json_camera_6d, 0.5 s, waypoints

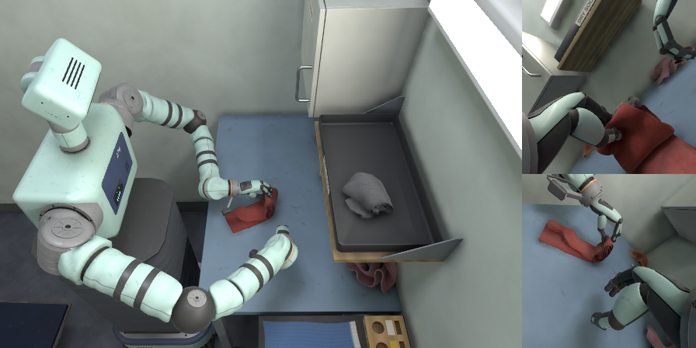R 64 223 1120, 4 57 82, 19 -81 55, 40, tips 12 13 104, 17 66 105, 4 66 105. L 26 75 1232, 66 39 64, -73 52 43, 3, tips 13 -27 105, 18 -43 106, 3 -43 107. Base. Camera 1072, -2 -63 -77
{"right": {"position": [0.064, 0.223, 1.120], "rotation": [-0.981, -0.133, 0.138, 0.188, -0.813, 0.551], "gripper": 0.040, "thumb": [0.012, 0.013, 0.104], "index": [0.017, 0.066, 0.105], "middle": [0.004, 0.066, 0.105]}, "left": {"position": [0.026, 0.075, 1.232], "rotation": [0.169, 0.759, -0.629, -0.733, 0.523, 0.435], "gripper": 0.003, "thumb": [0.013, -0.027, 0.105], "index": [0.018, -0.043, 0.106], "middle": [0.003, -0.043, 0.107]}, "base": [0.000, 0.000, 0.000]}

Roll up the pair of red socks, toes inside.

{"right": {"position": [0.074, 0.221, 1.122], "rotation": [-0.997, -0.035, 0.062, 0.063, -0.825, 0.561], "gripper": 0.040, "thumb": [0.012, 0.014, 0.104], "index": [0.017, 0.066, 0.105], "middle": [0.004, 0.066, 0.105]}, "left": {"position": [0.002, 0.089, 1.234], "rotation": [0.227, 0.749, -0.622, -0.693, 0.573, 0.437], "gripper": 0.000, "thumb": [0.018, -0.065, 0.083], "index": [0.015, -0.017, 0.090], "middle": [0.005, -0.027, 0.096]}, "base": [0.000, 0.000, 0.000]}
